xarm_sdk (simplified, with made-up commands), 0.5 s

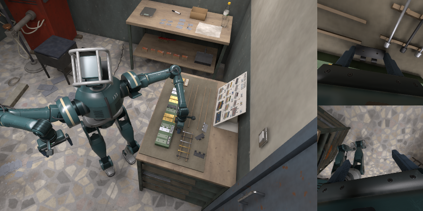R 257 -328 350, 0 0 -100, 0 -100 0, 110. L 355 434 24, 0 0 -100, 70 -72 0, 75. Base. Camera 881 -191 1317, -48 37 -79, 56 83 5
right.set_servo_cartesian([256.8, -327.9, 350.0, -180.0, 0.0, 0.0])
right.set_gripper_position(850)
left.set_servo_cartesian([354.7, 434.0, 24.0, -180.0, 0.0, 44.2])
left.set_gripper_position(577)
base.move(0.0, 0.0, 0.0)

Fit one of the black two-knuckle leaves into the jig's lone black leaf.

right.set_servo_cartesian([257.0, -327.7, 350.1, -180.0, 0.0, 0.0])
left.set_servo_cartesian([350.3, 434.5, 46.9, -179.9, 0.0, 42.3])
left.set_gripper_position(460)
base.move(0.0, 0.1, 0.0)
